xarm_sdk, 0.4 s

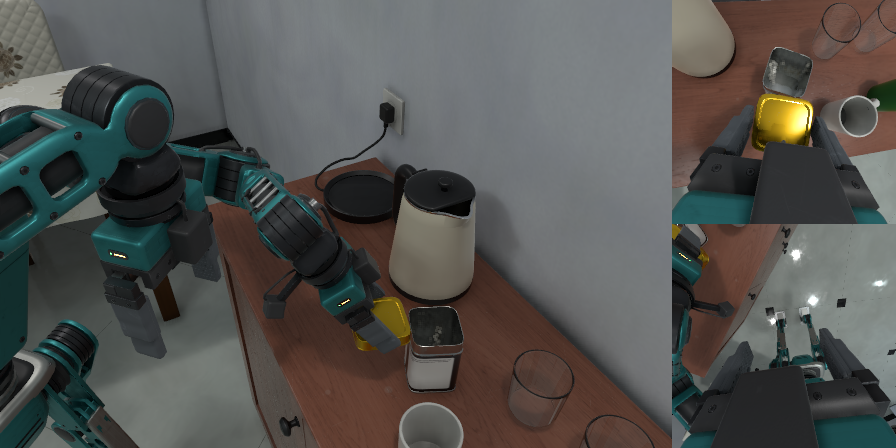R 407 39 328, 0 0 -100, 0 -100 0, 94. L 564 232 152, 47 25 -85, 47 -88 0, 81. Camera 684 -247 716, -27 73 -63, 94 33 -3
right.set_servo_cartesian([407.4, 39.0, 327.9, -180.0, 0.0, 0.0])
right.set_gripper_position(850)
left.set_servo_cartesian([563.9, 232.0, 152.2, 179.8, -31.8, 28.3])
left.set_gripper_position(731)

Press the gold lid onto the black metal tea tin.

right.set_servo_cartesian([407.7, 38.9, 327.7, -180.0, 0.0, 0.0])
left.set_servo_cartesian([630.2, 268.5, 147.7, 180.0, -32.2, 21.2])
left.set_gripper_position(642)
